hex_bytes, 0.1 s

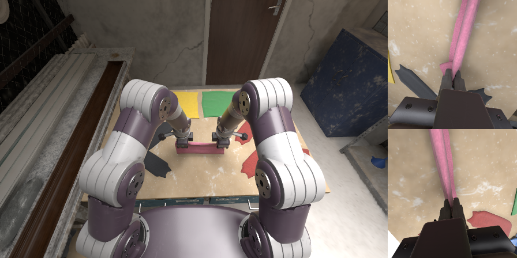R 127 698 445, 0 98 19, -1 -19 98, 8. L -51 700 448, 0 98 19, 1 19 -98, 8. Base. Head 0 52. Camera 1601, 0 79 62, 100 0 0

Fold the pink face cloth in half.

8017EC80C7CE7F07FFF497F882882283A8057FEF08800800800800800
